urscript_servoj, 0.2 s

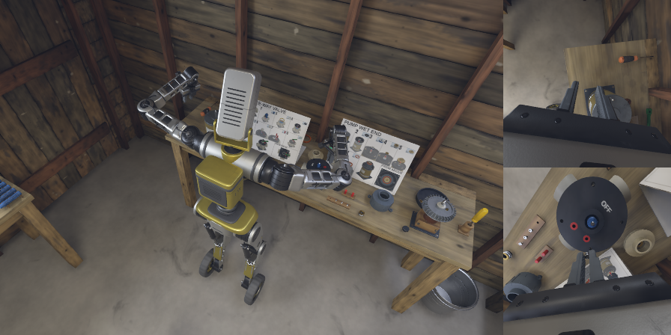R joints 61 45 -54 78 -113 100 -126, 515 -316 150, -1 0 -100, 48 88 -1, 9. L joints 121 87 -105 103 -107 103 83, 381 531 313, 12 36 -93, 95 -32 0, 32. Torso joints 464. Base. Camera -701 -493 1352, 58 32 -75, 50 -86 2
servoj([1.0648, 0.7856, -0.9485, 1.3698, -1.9662, 1.7376, -2.1969]) # right
rq_move(233) # right
servoj([2.1099, 1.5150, -1.8373, 1.8014, -1.8751, 1.7982, 1.4453]) # left
rq_move(181) # left
set_torso([0.464])
set_base([0.000, 0.000, 0.0000])

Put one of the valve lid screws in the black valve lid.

servoj([1.0517, 0.7599, -0.9697, 1.3306, -1.9881, 1.6860, -2.2597]) # right
rq_move(254) # right
set_base([0.000, 0.000, -0.0002])
